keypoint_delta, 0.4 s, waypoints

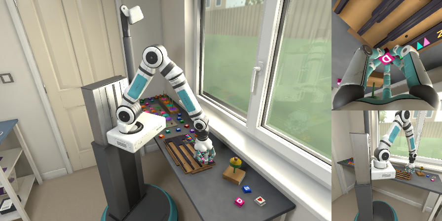R 186 725 865, 11 99 4, 93 -12 34, 30, tips 0 -22 146, 22 -7 146, 14 19 146, -13 19 146, -22 -6 147. Base. Camera 776, -2 42 91, 100 6 0

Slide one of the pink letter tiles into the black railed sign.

R498515499519497508481502494t500506497i491501497m495493496r505492496l510503496
